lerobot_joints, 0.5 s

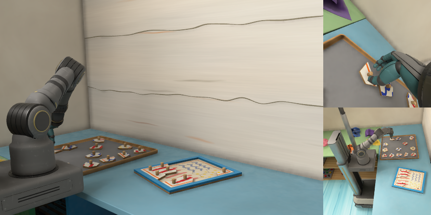R joints -18 55 45 89 -36 19 -11, 354 461 810, 0 0 -100, 15 99 0, 27, tips 13 19 104, 18 59 105, 4 59 105. Torso joints 499. Base. Camera -424 -1091 1228, 68 71 -16, 72 -69 -3
{"j1.pos": -18.5, "j2.pos": 54.6, "j3.pos": 44.9, "j4.pos": 88.5, "j5.pos": -36.1, "j6.pos": 19.0, "j7.pos": -11.1, "grip.pos": 34, "thumb_x.pos": 12.8, "thumb_y.pos": 19.2, "thumb_z.pos": 104.4, "index_x.pos": 17.8, "index_y.pos": 58.9, "index_z.pos": 105.4, "middle_x.pos": 3.6, "middle_y.pos": 59.1, "middle_z.pos": 105.5, "t1.pos": 499.5, "forward.pos": 0.0, "left.pos": 0.0, "turn_left.pos": 0.0}

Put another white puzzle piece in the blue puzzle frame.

{"j1.pos": -19.3, "j2.pos": 56.0, "j3.pos": 43.5, "j4.pos": 88.4, "j5.pos": -36.7, "j6.pos": 17.4, "j7.pos": -11.0, "grip.pos": 33, "thumb_x.pos": 13.0, "thumb_y.pos": 19.4, "thumb_z.pos": 104.4, "index_x.pos": 17.9, "index_y.pos": 58.9, "index_z.pos": 105.5, "middle_x.pos": 3.6, "middle_y.pos": 59.1, "middle_z.pos": 105.5, "t1.pos": 499.5, "forward.pos": 0.1, "left.pos": 0.0, "turn_left.pos": 0.0}
